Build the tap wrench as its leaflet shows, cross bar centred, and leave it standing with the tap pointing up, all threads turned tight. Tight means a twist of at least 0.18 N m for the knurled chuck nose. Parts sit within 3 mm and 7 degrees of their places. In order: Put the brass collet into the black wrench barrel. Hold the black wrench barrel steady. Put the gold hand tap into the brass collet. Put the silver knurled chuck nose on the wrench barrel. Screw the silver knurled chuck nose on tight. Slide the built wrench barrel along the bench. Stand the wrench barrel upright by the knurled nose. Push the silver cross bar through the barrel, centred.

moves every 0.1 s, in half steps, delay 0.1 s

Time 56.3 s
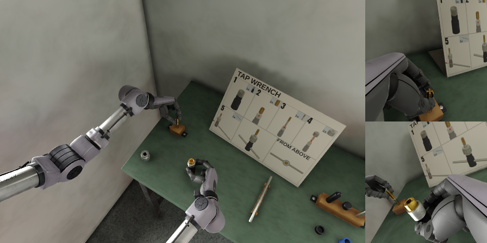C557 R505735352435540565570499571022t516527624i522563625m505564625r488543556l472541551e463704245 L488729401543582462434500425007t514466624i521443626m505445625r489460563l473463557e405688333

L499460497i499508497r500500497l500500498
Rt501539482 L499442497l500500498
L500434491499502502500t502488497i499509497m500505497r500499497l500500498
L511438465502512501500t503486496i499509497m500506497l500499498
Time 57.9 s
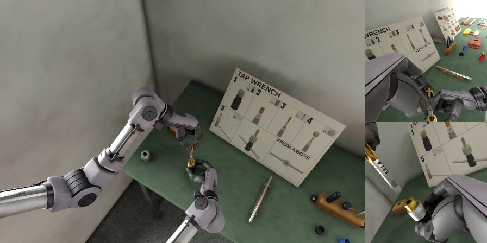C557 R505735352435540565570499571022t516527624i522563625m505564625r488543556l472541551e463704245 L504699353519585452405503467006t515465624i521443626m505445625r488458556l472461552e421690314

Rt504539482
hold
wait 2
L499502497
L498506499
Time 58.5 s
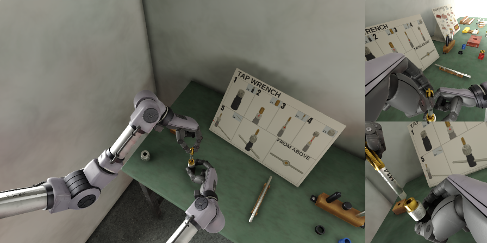C557 R505735352435540565570499571022t516527624i522563625m505564625r488543556l472541551e463704245 L504701353519585452405503468006t515465624i521443626m505445625r488458556l472461552e421691313

L498510499499500497500
L496514500
L496514498499500497500
L498512499
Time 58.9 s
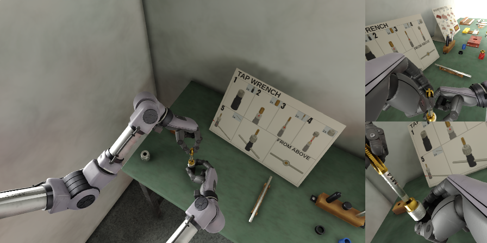C557 R505735352435540565570499571022t516527624i522563625m505564625r488543556l472541551e463704245 L503703353520585451405504468006t515465624i521443626m505445625r488458556l472461552e420692313

L498512499
L499514497
L499514497
L499512497
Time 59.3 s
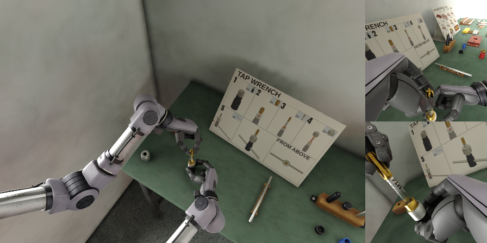C557 R505735352435540565570499571022t516527624i522563625m505564625r488543556l472541551e463704245 L503706353521585451405505468006t515465624i521443626m505445625r488458556l472461552e419692313

L497512496
L497514496
L499514497
L498512499
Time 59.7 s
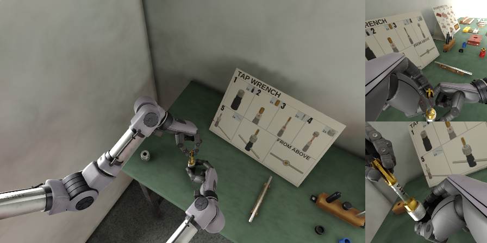C557 R505735352435540565570499571022t516527624i522563625m505564625r488543556l472541551e463704245 L503708353521585451405505468006t515465624i521443626m505445625r488458556l472461552e418693313

L498512499
L499512497
L499512497
hold
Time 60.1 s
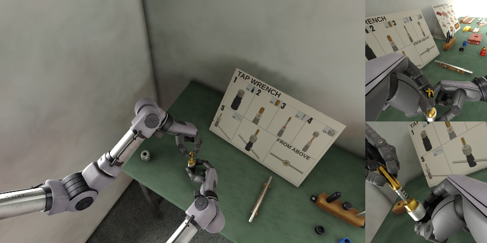C557 R505735352435540565570499571022t516527624i522563625m505564625r488543556l472541551e463704245 L503710353521585451405505468006t515465624i521443626m505445625r488458556l472461552e418694313

hold
R499502497500500500500 L499502497
hold
hold
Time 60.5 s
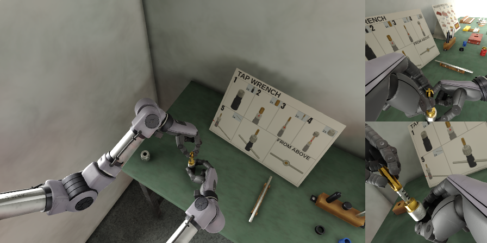C557 R505735352435540565570498571022t516527624i522563625m505564625r488543556l472541551e463704245 L503711353521585451405505468006t515465624i521443626m505445625r488458556l472461552e418694313

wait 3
L498502499t501492498i499507498m500503499
Lt500499500i500501500m500501500
Lt500501500i500499500m500499500
hold
Lt500501500i500499500m500498500
Lm500498500
Lt500504500i500496500m500496500
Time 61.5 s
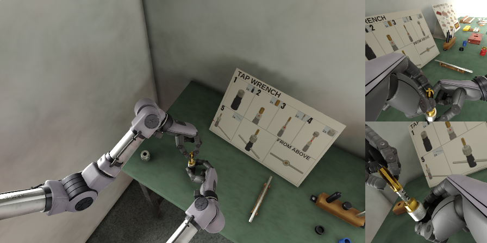C557 R505735352435540565570498571022t516527624i522563625m505564625r488543556l472541551e463704245 L503711353521585451405504468010t515467625i521441626m505444625r488458556l472461552e418694313

Lt500507500i501492499m500491500r500501504l500501503
Lt500509500i501490499m500488500r500501505l500501505
Lt500510499i501489499m500487500r500501505l500502505
Lt500511500i501489500m500488500r500501505l500501504
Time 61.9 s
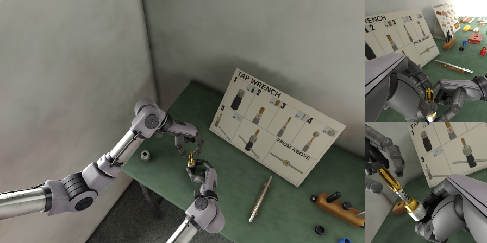C557 R505735352435540565570498571022t516527624i522563625m505564625r488543556l472541551e463704245 L503711353521585451405505468027t515475625i522433625m505433625r488459560l473462555e418694313

Lt500511500i501489500m500489500r500501505l500500503
Lt500512500i501489500m500489500l500500502
Lt500510500i501491500m500490500
Lt500506500m500494500
